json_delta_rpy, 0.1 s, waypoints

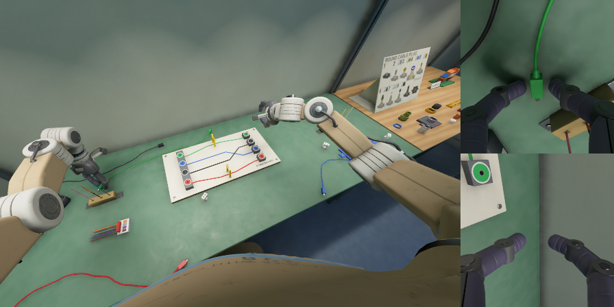R 633 -250 938, 77 5 -63, 63 9 77, 22, tips 0 -20 146, 0 19 146. L 474 460 797, -17 8 -98, -47 -88 0, 23, tips 0 20 146, 0 -19 147. Base. Camera 96 -13 1370, 61 -11 -78, -17 -99 0

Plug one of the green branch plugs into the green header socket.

{"right": {"position": {"x": 0.4, "y": -0.9, "z": -0.5}, "rotation": {"roll": 0.1, "pitch": 0.0, "yaw": 0.0}, "thumb": {"thumb_x": 0.0, "thumb_y": 0.3, "thumb_z": -0.2}, "index": {"index_x": 0.0, "index_y": 0.3, "index_z": 0.1}}, "left": {"position": {"x": 1.2, "y": -1.2, "z": -1.9}, "rotation": {"roll": 0.0, "pitch": -0.1, "yaw": 0.0}, "thumb": {"thumb_x": 0.0, "thumb_y": 0.1, "thumb_z": 0.1}, "index": {"index_x": 0.0, "index_y": 0.0, "index_z": 0.4}}, "base": {"forward": 0.1, "left": 0.0, "turn_left": 0.0}}
